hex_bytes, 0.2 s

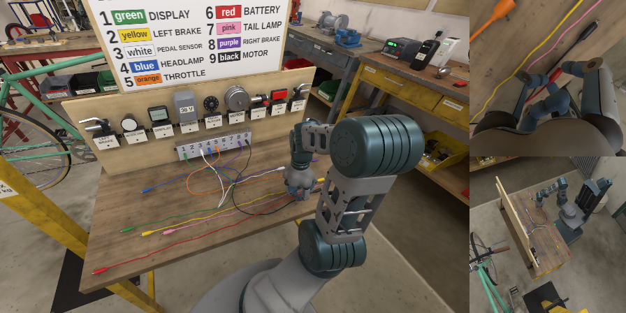R 240 634 450, 13 99 -8, 34 -12 -93, 2, tips 0 -10 157, 46 0 157, 0 10 157, 23 0 98. Base. Head -27 43. Camera 671, 0 69 73, 100 0 0

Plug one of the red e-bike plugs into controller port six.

8327997757FC8DA804FFF800800800800800800800800800800800800800800800800800
